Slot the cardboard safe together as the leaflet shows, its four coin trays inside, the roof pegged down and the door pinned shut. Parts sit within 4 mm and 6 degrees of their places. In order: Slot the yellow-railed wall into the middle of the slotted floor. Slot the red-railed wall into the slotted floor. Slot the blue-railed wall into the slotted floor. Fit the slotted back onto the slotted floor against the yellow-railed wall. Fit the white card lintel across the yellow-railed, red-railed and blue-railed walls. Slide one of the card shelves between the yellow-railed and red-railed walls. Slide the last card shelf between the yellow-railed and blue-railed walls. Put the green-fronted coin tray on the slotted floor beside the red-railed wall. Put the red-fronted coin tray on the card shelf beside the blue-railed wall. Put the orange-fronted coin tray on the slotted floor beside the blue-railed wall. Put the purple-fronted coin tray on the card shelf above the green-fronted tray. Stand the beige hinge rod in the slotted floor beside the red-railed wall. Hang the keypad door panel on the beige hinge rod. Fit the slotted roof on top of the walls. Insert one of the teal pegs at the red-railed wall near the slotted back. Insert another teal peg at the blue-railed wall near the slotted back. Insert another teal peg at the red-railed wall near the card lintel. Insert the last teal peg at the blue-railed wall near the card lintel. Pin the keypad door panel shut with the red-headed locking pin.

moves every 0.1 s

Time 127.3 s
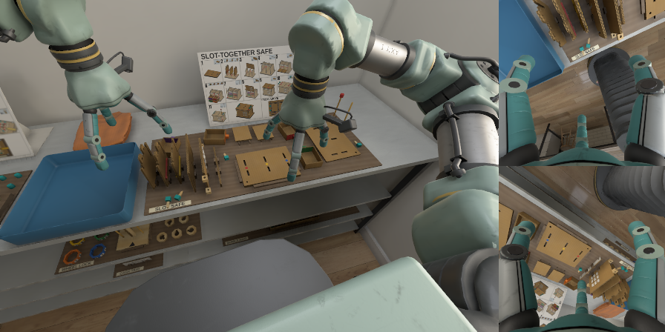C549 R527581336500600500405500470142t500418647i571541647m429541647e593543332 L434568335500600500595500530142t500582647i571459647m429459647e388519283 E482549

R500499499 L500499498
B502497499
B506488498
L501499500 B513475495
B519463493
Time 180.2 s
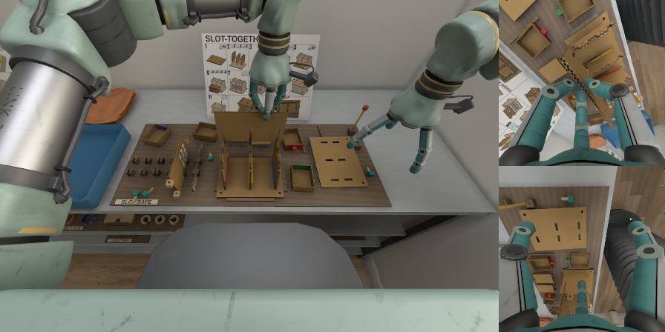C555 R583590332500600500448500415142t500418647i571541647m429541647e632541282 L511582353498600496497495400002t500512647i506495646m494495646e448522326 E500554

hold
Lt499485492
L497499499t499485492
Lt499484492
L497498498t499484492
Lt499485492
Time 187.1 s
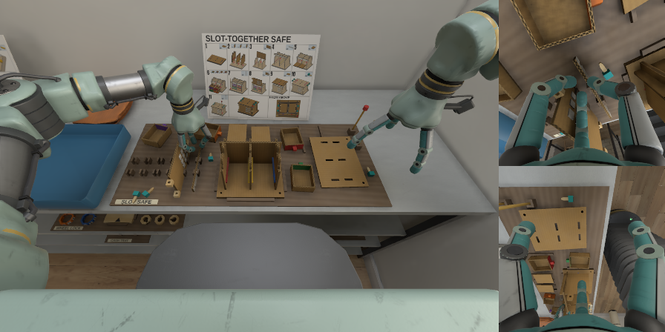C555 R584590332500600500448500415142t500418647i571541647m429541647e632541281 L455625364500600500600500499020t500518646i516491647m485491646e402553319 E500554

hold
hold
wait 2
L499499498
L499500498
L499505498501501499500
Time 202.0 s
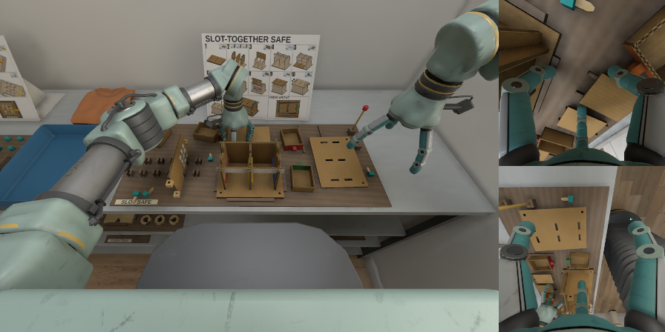C555 R583590332500600500448500415142t500418647i571541647m429541647e632541281 L488633373499600490416504553088t500552647i545474647m455474647e440570327 E500554

hold
Lt500496500i496502500m504502500
Lt500495500
Lt500495500i496503500m504503500
Lt500499500i496503500m500501500
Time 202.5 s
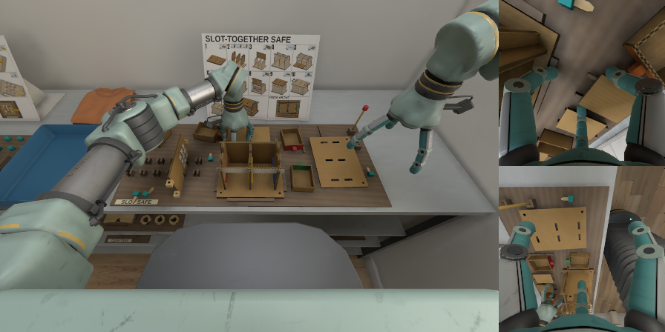C555 R583590332500600500448500415142t500418647i571541647m429541647e632541281 L488633373499600490416504553081t500548647i542476647m458475647e440570327 E500554

Lt500501500i496503500
Li496502500
Li495502500
Li495502500
Li496502500
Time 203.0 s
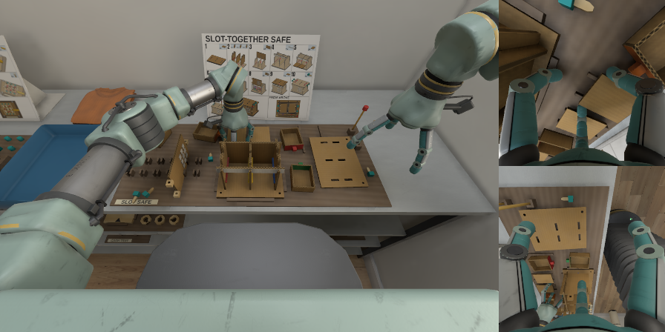C555 R583590332500600500448500415142t500418647i571541647m429541647e632541281 L488633373499600490416504553077t500550647i535479647m457476647e440570327 E500554

Li496503500
Li496503500
Li496503500
Li495502500
Li495502500
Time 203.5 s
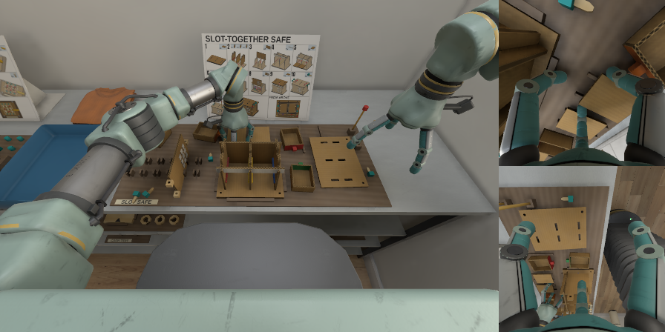C555 R583590332500600500448500415142t500418647i571541647m429541647e632541281 L488633373499600490416504553073t500550647i530483647m457476647e440570327 E500554

Li495502500
Li496503500
Li496503500
Li496503500
Li496503500
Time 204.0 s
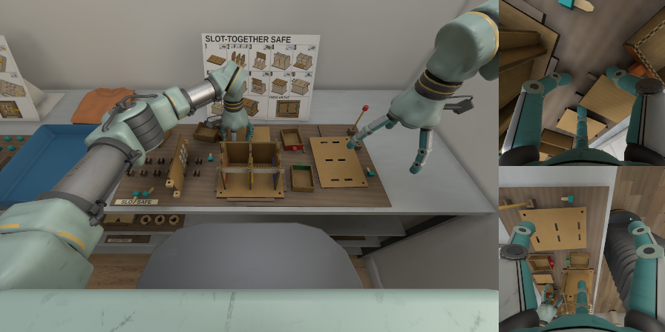C555 R583590332500600500448500415142t500418647i571541647m429541647e632541281 L488633373499600490416504553068t500550647i523487647m457476647e440570327 E500554

Li495502500
Li495502500
Li495502500
Li496503500
Li496503500
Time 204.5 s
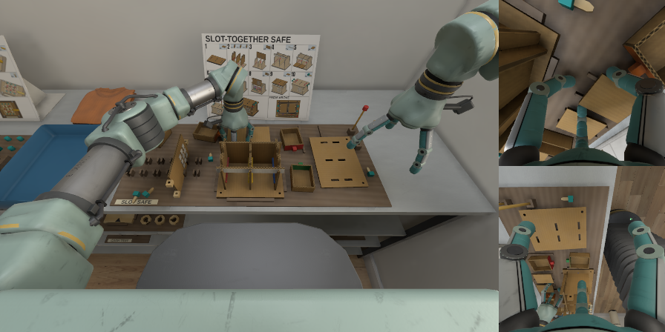C555 R583590332500600500448500415142t500418647i571541647m429541647e632541281 L488633373499600490416504553063t500550647i516490647m457476647e440570327 E500554

Li495503500
Li495503500
Li495503500
Li495503500
Li495503500
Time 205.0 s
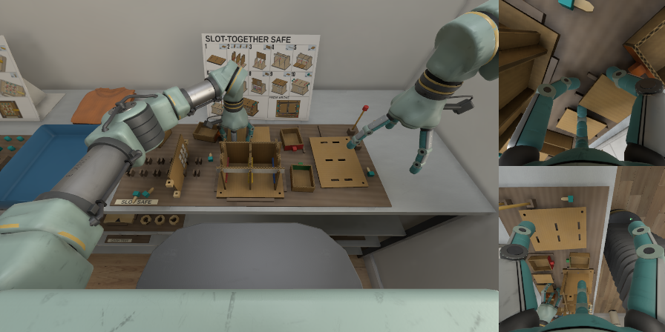C555 R583590332500600500448500415142t500418647i571541647m429541647e632541281 L488633373499600490416504553057t500550647i510494647m457476647e440570327 E500554

Li495503500
Lt500499500i498501499m502501500
Lt500495499i495503496m506503499
Lt500491499i492504494m511506499
Lt500490499i491505494m512507498
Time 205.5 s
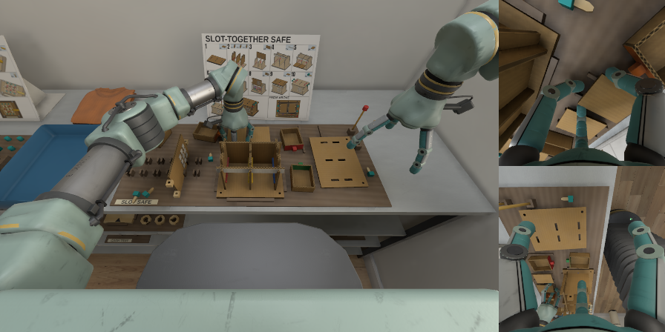C555 R583590332500600500448500415142t500418647i571541647m429541647e632541281 L488633373499600490416504553049t500548646i502499644m460475646e440570327 E500554

Li494503496m510508498
Lt500490499i496503498m509511498
Lm508512498
hold
hold
L499493498i499500500m508513499
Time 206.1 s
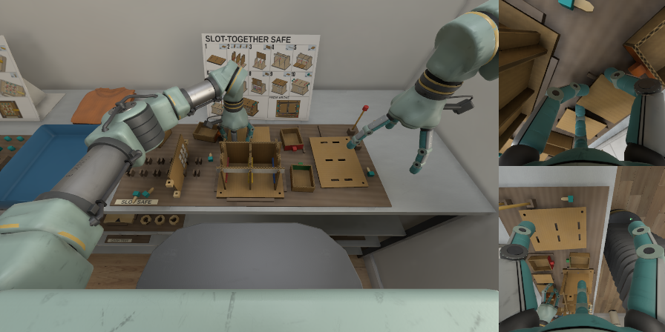C555 R583590332500600500448500415142t500418647i571541647m429541647e632541281 L488633373499600490416504553049t500547647i496502641m462475646e440570327 E500554

L499487498
L499483498m508514498
L499484498
L499489499
hold
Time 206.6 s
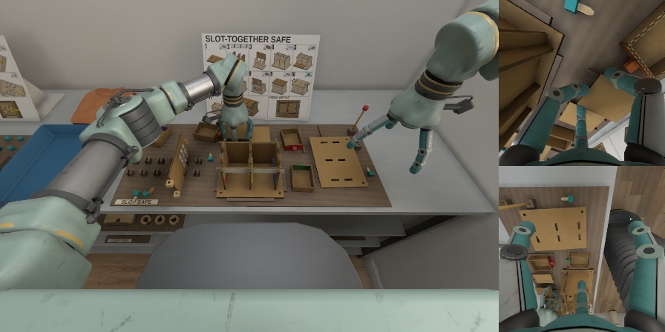C555 R583590332500600500448500415142t500418647i571541647m429541647e632541281 L488628373499600490416504553049t500547647i496502641m461476647e439567328 E500554

L499497499
hold
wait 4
L498499498
hold
hold
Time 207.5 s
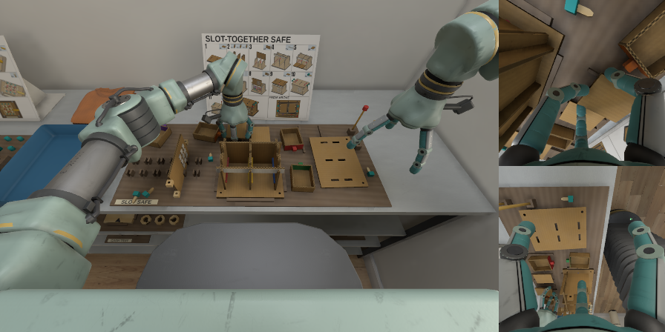C555 R583590332500600500448500415142t500418647i571541647m429541647e632541281 L488628373499600490416504553049t500547647i496502641m461476647e439567328 E500554

hold
L499488499m508513498
L499476499
L499459499
L499447498
L500437498
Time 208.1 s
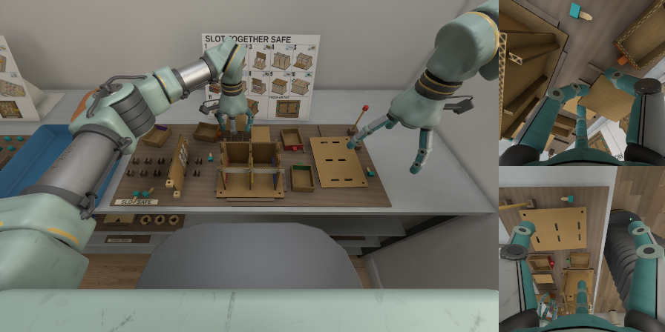C555 R583590332500600500448500415142t500418647i571541647m429541647e632541281 L488617373499600490416504553050t500547647i496502641m460476647e438560329 E500554

L500434496
L500439485
L500448471
L500467454500499500500e477493497
L500483441
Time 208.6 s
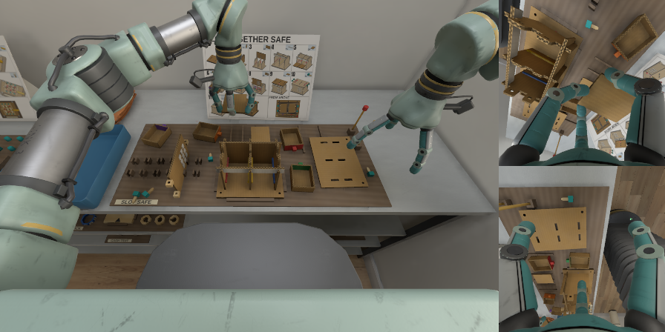C555 R583590332500600500448500415142t500418647i571541647m429541647e632541281 L488593365499600491415504553050t500547647i496502641m460476647e432545329 E500554

L500495434
L501498431499499500500
L502499431
L503500430499499499500e489512497
L502499430499499499500
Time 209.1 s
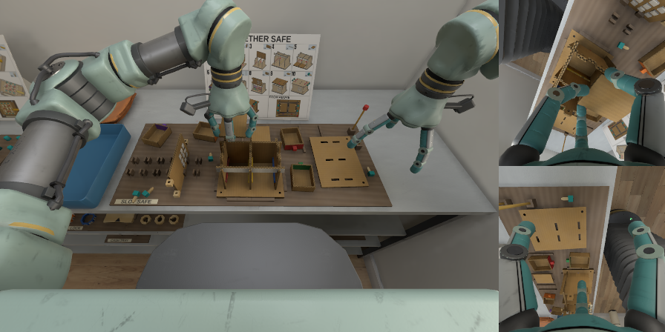C555 R584589332500600500448500415142t500418647i571541647m429541647e632541282 L489591337499600491415504552050t500547647i496502641m460476647e423551327 E500554

L502499430
L502500430499499500500
L502501431499499500500e512514502
L502508434e516518502
L502517441499499499500
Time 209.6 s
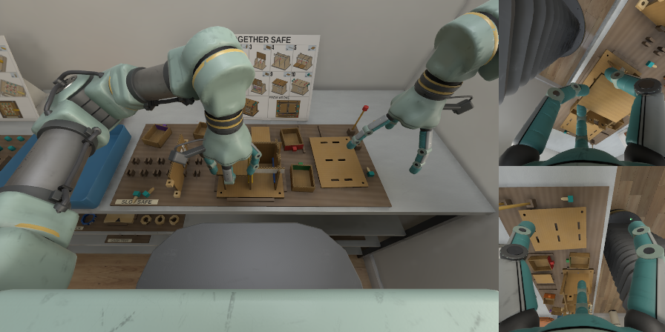C555 R584590332500600500448500415142t500418647i571541647m429541647e632541282 L490593308500600491414504551050t500547647i496502641m460476647e426557328 E500554

L501536458
L500551477
L499559491
L498557498
L499546501
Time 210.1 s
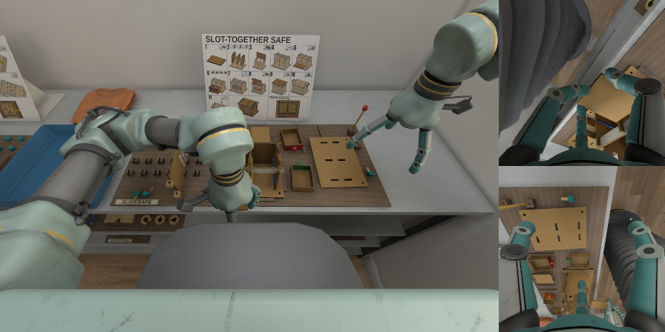C555 R583590332500600500448500415142t500418647i571541647m429541647e632541282 L490613297500600490414505550050t500547647i496502641m460476647e426574324 E500554

L499533503
L499518503
L499508501
hold
hold
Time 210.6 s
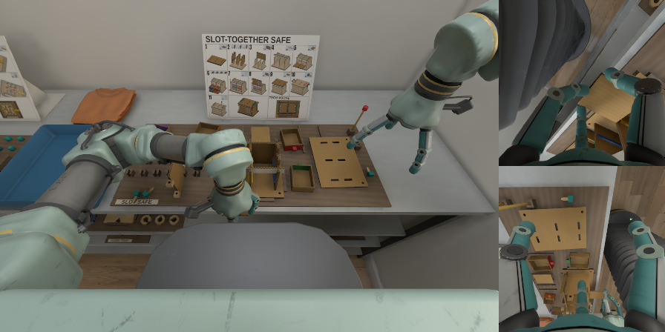C555 R584590332500600500448500415142t500418647i571541647m429541647e632541282 L490622298500600490414505550050t500547647i496502641m460476647e424580322 E500554

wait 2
L500499501501500501500
L501499503502499502500
L501499505
L500499505
L499499506
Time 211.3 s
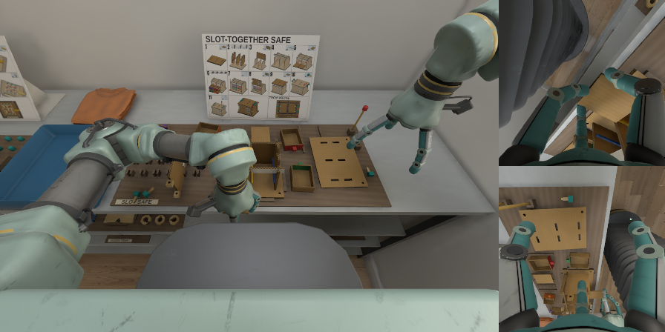C555 R583590332500600500448500415142t500418647i571541647m429541647e632541282 L490622300499600492413503550050t500547647i496502641m460476647e425578323 E500554

L499499506
L499499505
hold
hold
hold
L499499504502500500500
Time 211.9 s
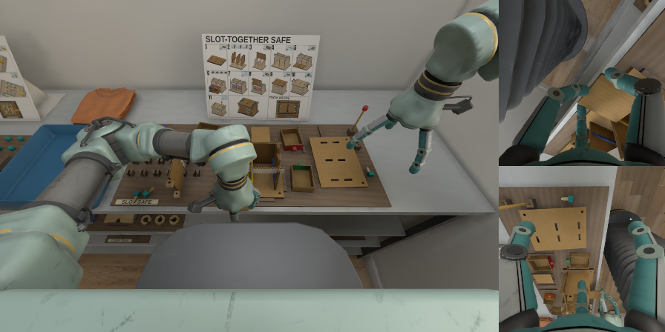C555 R583590332500600500448500415142t500418647i571541647m429541647e632541282 L490622302499600492413503550050t500547647i496502641m460476647e425578323 E500554

L499499509503500500500
L499500516504500500500
L499501521
L499501524503500499500
L499501524503500499500
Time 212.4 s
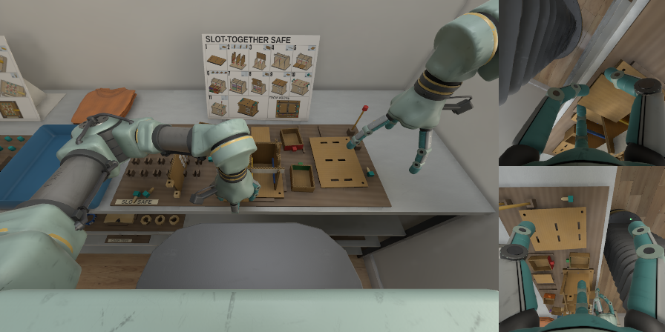C555 R583590332500600500448500415142t500418647i571541647m429541647e632541282 L491623309499600496413501550050t500547647i496502641m460476647e423576323 E500554

L499501519503500500500
L499501514502500500500
L499500508
hold
hold
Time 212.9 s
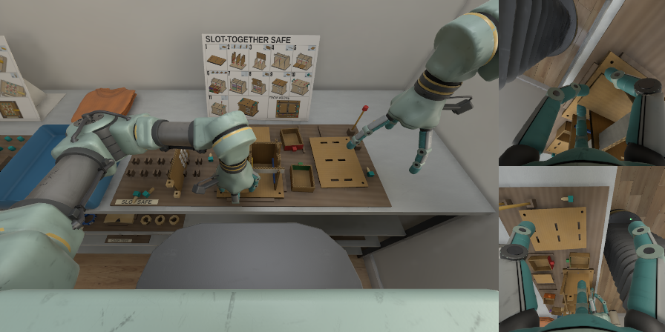C555 R583590332500600500448500415142t500418647i571541647m429541647e632541282 L491624315499600498413500550050t500547647i496502641m460476647e422574323 E500554

hold
Lt500493499m507508498
Lt500497500m502503500
Lt500501500i501500500m499500500
Lt500502500i502499500m498499500
Lt500503500i504498500m498499500
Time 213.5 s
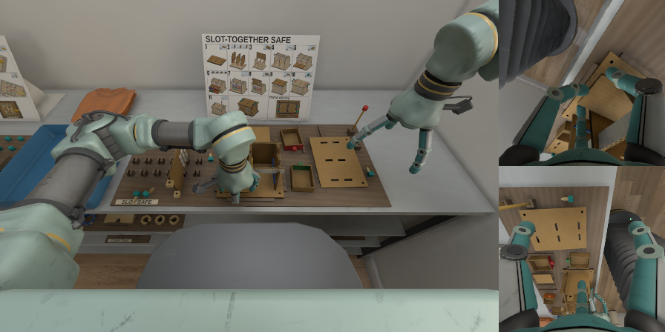C555 R584590332500600500448500415142t500418647i571541647m429541647e632541282 L491624315499600498413500550052t500549647i497502640m458474647e422574323 E500554

Lt500504500i504497501m497499500
Lt500511500i522488504m490495500
Lt500509500i530483506m492496500
Lt500503500i534480505m496499500
Lt500497500i529483503m502502500
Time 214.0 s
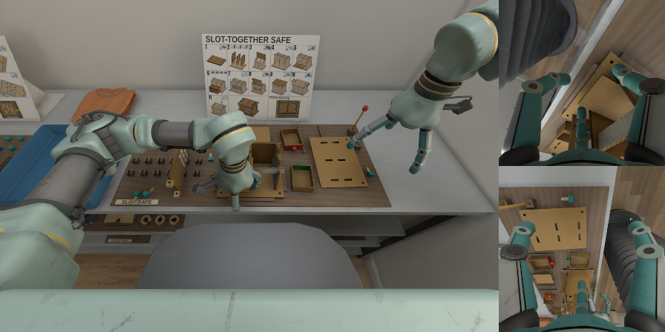C555 R584590332500600500448500415142t500418647i571541647m429541647e632541282 L491624315499600498413500550083t500558647i529483647m450471647e422574323 E500554

L499499497t500494500m504503500
L499499489500501500500t500494500i510494500m505503500
L499499479500504500500t500495500
L499499474500519500500
L499499474501535500500
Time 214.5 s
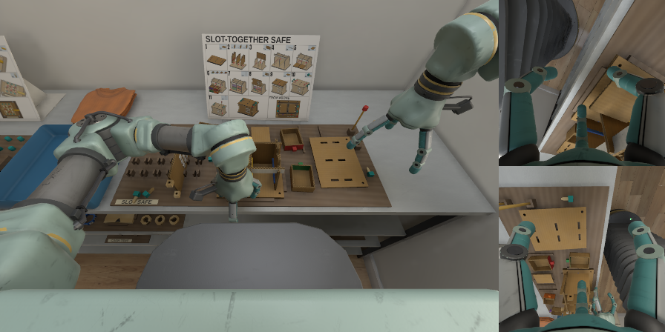C555 R583590332500600500448500415142t500418647i571541647m429541647e632541282 L491624309499600498420500560085t500551647i543475647m455474647e423575324 E500554

L499498479501548499500
L499498482501553499500
L498498485501553499500i501500500
L498498486501549500500
L498498489500539500500
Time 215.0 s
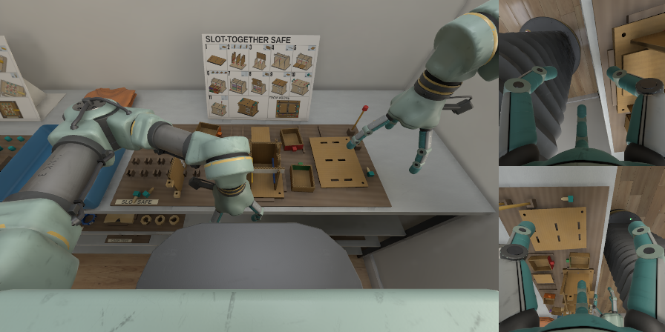C555 R584590332500600500448500415142t500418647i571541647m429541647e632541282 L490623302500600501482499598085t500550647i543475647m456474647e425567326 E500554

L499498491500529500500
L499498495500517499500
L499499498t500505500i504497500m497498500
L499499503t500513500i512493500m489494500
L499499507t500520500i518490500m483490500
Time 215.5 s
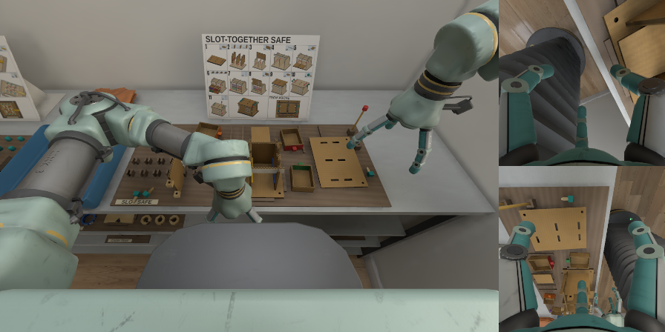C555 R583590332500600500448500415142t500418647i571541647m429541647e632541282 L490623302500600501503499600102t500559647i551471647m449471647e425564327 E500554

L499499510t500516500i517490499m483490499
L499499512t500512499
L499499512
L499498511
L500498507t500501500
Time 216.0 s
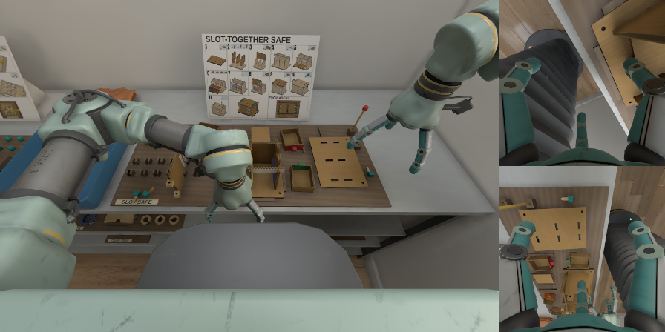C555 R583590332500600500448500415142t500418647i571541647m429541647e632541282 L490623307500600501502499600133t500575646i564463646m435463646e423563326 E500554

hold
L499499500
hold
hold
R490498503500502500500t500508500i493496500m507496500 L499495490
R479498509499504500500t500512500i490494500m510494500 L499488482
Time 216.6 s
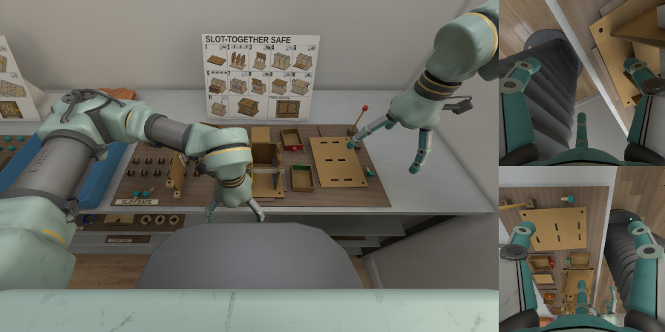C555 R583590332500600500447500415142t500420647i569540647m431540647e632541282 L490623307500600501502499600134t500575646i564463646m435463646e423563326 E500554

R465499517498506499500t500511500i490494500m510495500 L500472481
R454499523497509499500t500508499i491495499m509495499 L499456487
R446499527497510499500t500506500i491495500m509495500 L497443494
R442498528497511499500t500505500i491495500m509494500 L493438499500499500500e497461502
R440498529497511499500t500506500i496498500m504497500 L483441505500497500500
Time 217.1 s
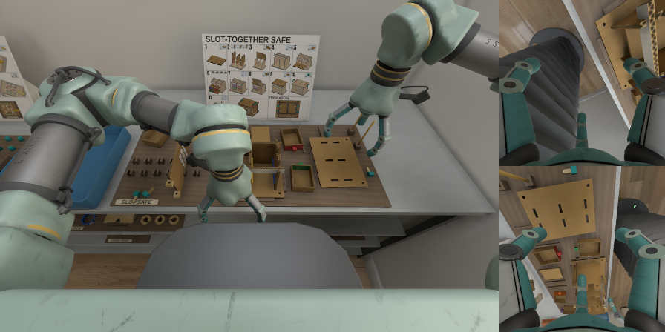C555 R565590342501600496437497422109t500435647i553531647m447531647e618541300 L490605302501600501502499600134t500575647i565463646m435463646e425552328 E500554

R439498529497512499500t500507500i496498500m504498500 L470449511499494500500
R439498529497512499500t500508500i496498500m504498500 L456463518499491500500
R439499529497512499500t500504501i488493500m512493500 L446478522499489500500
R439499529497512499500t500499500i498499500m502499500 L441490524500487501500
R440500529497512499500t500501500 L439496525500487501500
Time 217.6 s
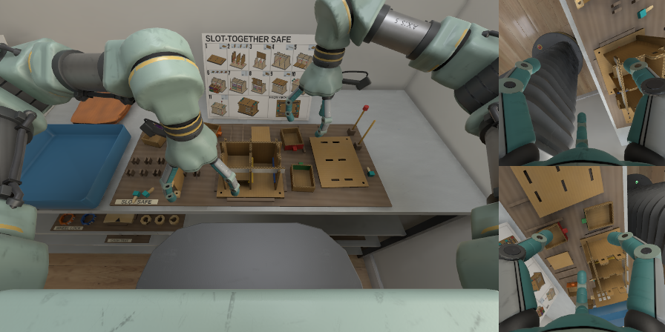C555 R539590355501600490424494435090t500443647i544525647m456525647e594540318 L472590310501600500489500599134t500575647i565463646m435463646e404541320 E500554

R441502529497512499500 L439498525500487501500
R443507528497511499500 L439499525500487500500
R449520525497510499500t500501500 L440499526500487500500
R457534521498508500500 L440499526500487500500
R472549514499506500500 L441498526500488501500
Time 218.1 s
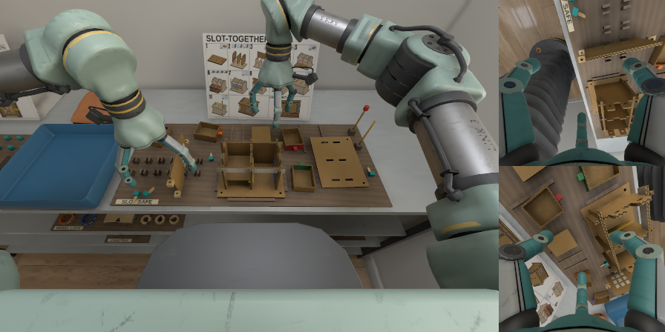C555 R516596368501599485415493448094t500444647i547528647m453527647e566543327 L447590322501600500470501595134t500575647i565463646m435463646e380541302 E500554

R485557508 L442498525501488501500
R496560503 L445498524501488501500
R500556500 L450498521501489501500
R501545499 L459499517500491501500
R501532498 L470499512500494500500
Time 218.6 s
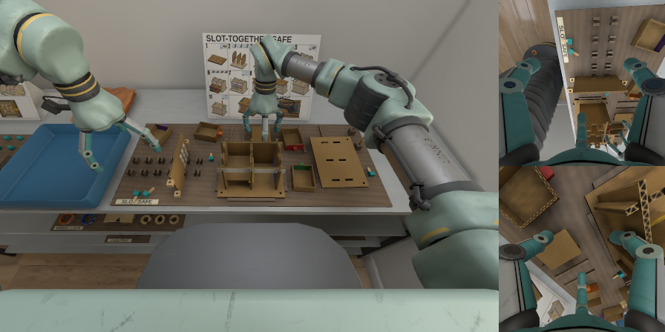C555 R512620370500599484414492450094t500444647i547528647m453527647e560558328 L423590333500600500454500589134t500575647i565463646m435463646e369541289 E500554

R501518498 L483499507500496500500
hold
hold
hold
hold
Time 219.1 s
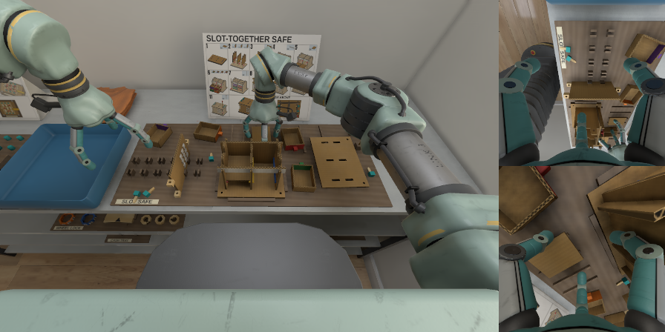C555 R512625370500599484414492450094t500444647i547528647m453527647e560561327 L419590335500600500451501587134t500575647i565463646m435463646e368541287 E500554

hold
L502498499
R502498499 L503498499
L504498499
hold
hold
